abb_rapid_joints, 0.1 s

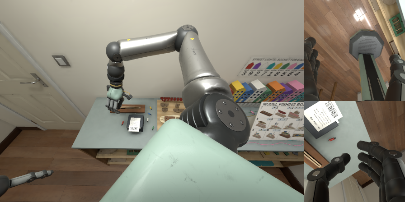R joints 109 55 -108 114 -69 19 45, 484 -209 292, -2 30 -95, -26 92 29, 12, tips 0 -16 145, 23 14 146, 0 14 146, -23 14 146. L joints 125 46 -122 127 -71 15 -103, 432 223 303, 0 0 -100, 0 -100 0, 126, tips 0 76 145, 23 -74 147, 0 -74 147, -23 -74 147. Torso joints 840. Base. Head -51 49. Camera 105 -61 764, 41 -51 -75, -78 -63 0
T_ROB_R: MoveAbsJ [108.9,55.0,-108.2,113.6,-68.8,18.7,45.4], vmax, fine, tool0;
T_ROB_R: g_MoveTo 12.5;
T_ROB_R: Set_thumb [0.0,-16.3,144.8];
T_ROB_R: Set_index [23.0,13.9,146.4];
T_ROB_R: Set_middle [0.0,13.9,146.4];
T_ROB_R: Set_ring [-23.0,13.9,146.4];
T_ROB_L: MoveAbsJ [124.8,45.5,-121.9,126.8,-71.2,15.4,-102.8], vmax, fine, tool0;
T_ROB_L: g_MoveTo 126.1;
T_ROB_L: Set_thumb [0.0,75.7,144.9];
T_ROB_L: Set_index [23.0,-74.0,146.5];
T_ROB_L: Set_middle [0.0,-74.0,146.5];
T_ROB_L: Set_ring [-23.0,-74.0,146.5];
Set_torso [840.0];
Set_base [0.0,0.0,0.0];
Set_head [-50.9,48.7];

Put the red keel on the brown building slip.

T_ROB_R: MoveAbsJ [100.5,62.6,-103.6,110.8,-68.2,16.0,31.5], vmax, fine, tool0;
T_ROB_R: g_MoveTo 12.7;
T_ROB_R: Set_thumb [0.0,-17.0,144.7];
T_ROB_R: Set_index [23.0,14.2,146.6];
T_ROB_R: Set_middle [0.0,14.2,146.6];
T_ROB_R: Set_ring [-23.0,14.2,146.6];
T_ROB_L: MoveAbsJ [124.9,45.5,-121.9,126.8,-71.2,15.5,-102.8], vmax, fine, tool0;
Set_base [-0.1,0.0,0.0];
Set_head [-50.8,48.7];
